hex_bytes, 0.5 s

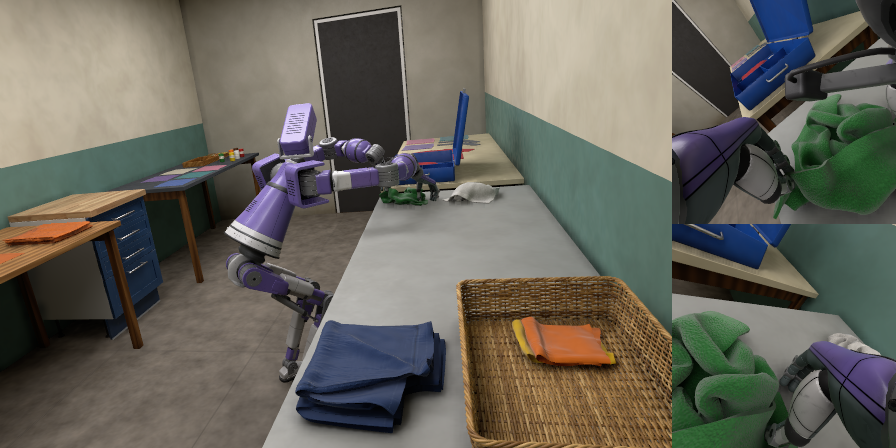R 373 592 2265, -4 100 -1, 90 4 44, 52, tips 15 13 124, 21 80 125, 5 80 125, -12 81 122. L 193 532 2323, 0 100 0, -34 0 -94, 0, tips 16 -41 123, 21 -56 126, 4 -54 125, -12 -49 121. Base. Camera 608, -3 28 96, 99 12 0

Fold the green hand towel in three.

7FB8018017D180580AAD480F8DD7DF8027877F37F67C17F57FF7B1800800800800800800800FFF800800800800800800800800800800800800800800800
